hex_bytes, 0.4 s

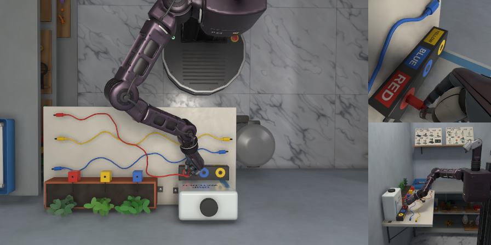R 42 1132 -217, -42 46 -78, 90 13 -41, 0, tips 11 32 105, 13 47 106, 5 36 57, -8 34 51, -18 33 46. Base. Camera 1207, 2 100 -2, 100 -2 0

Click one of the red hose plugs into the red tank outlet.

7BC7F97DE800800800FED8007F08077FF80D80A8008017E28017FF7E67FE80F7E5800800800
